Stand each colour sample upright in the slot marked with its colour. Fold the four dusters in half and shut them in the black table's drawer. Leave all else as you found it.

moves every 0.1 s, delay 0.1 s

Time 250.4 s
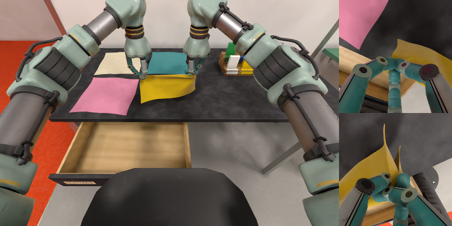C549 R524587376500600500549500413013t500501642i475487626m514504631e567549323 L473587377500600500550500586000t500505646i506497646m490493647e432549323 E500549

R468496494 L468497494
R466496494 L465497494
R465496493 L465496493e473497492
R465497493m496491500 L465496493e473497491
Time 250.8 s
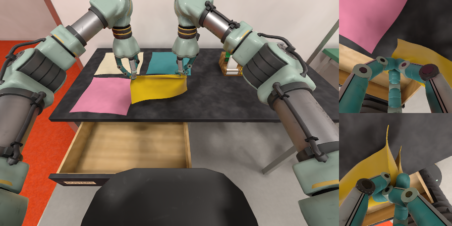C549 R514586375500600500549500413013t500501642i475486626m514503631e560547324 L462586375500600500550500586000t500505646i506497646m490493647e424550322 E500549

R466498493501500500500 L466497493e474496491
R471501491 L471501491e477504491
R476507488 L477507489e479508492
R486516484i501500501 L486516484
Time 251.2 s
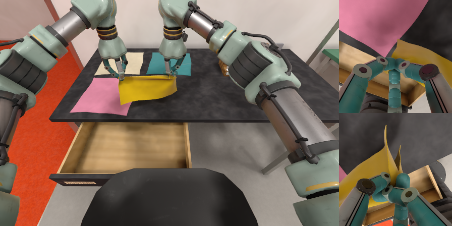C549 R503586373500600500549500413013t500501642i475486626m514503630e552546324 L452587373500600500550500586000t500505646i506497646m490493647e414548318 E500549

R494521481 L493520481
R499524478 L498524478
R501527476 L501527477
R501526475 L501526476
